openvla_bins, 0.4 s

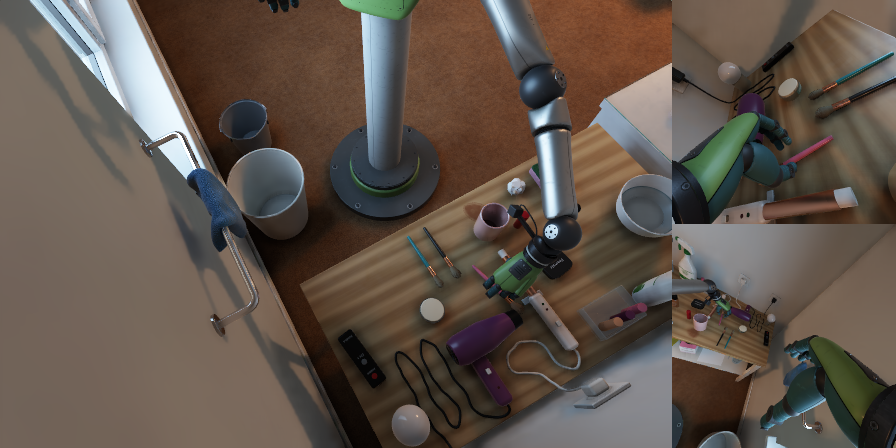R -86 -405 691, 10 38 92, 24 89 -40, 96, tips 15 -12 123, 21 106 124, 4 106 125, -13 107 122, -28 104 102. L 405 146 1057, 10 38 92, 78 -61 17, 26, tips 15 -26 124, 24 -68 125, 6 -68 125, -10 -40 66, -21 -39 60. Camera 1112, -10 -38 -92

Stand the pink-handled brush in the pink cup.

128 128 128 128 128 128 255 128 128 128 128 128 128 128 128 128 128 128 128 128 128 128 130 136 147 128 127 127 70 128 128 128 128 128 128 128 128 128 128 128 128 128 128 128
